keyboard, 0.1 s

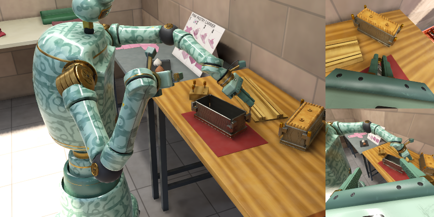R -18 466 997, 26 35 90, 96 -22 -19, 110. L 321 668 1189, 72 65 -25, -33 1 -94, 11. Base. Camera 799, -2 50 87, 100 4 0

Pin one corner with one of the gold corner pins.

L> f2 x11
